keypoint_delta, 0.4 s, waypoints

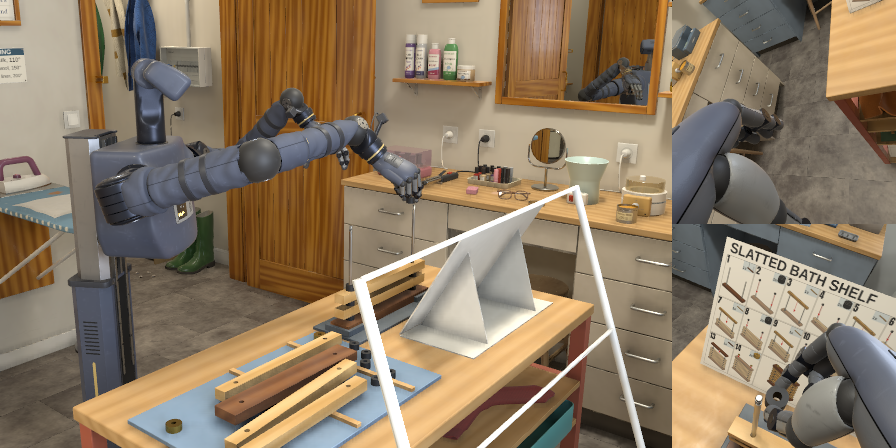R 186 409 1767, 24 90 37, 83 0 -56, 7, tips 15 31 124, 15 61 125, 7 45 63, -10 42 56, -22 42 51. L -32 409 2193, 0 100 0, -99 0 14, 96, tips 15 12 123, 21 -106 124, 4 -106 125, -13 -107 122, -28 -104 102. Base. Camera 687, 0 26 97, 100 0 0

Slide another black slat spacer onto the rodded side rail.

R509502511506499496494499504t501513496i502487496m500500500r499500501l500500500 L500500500 B500500500
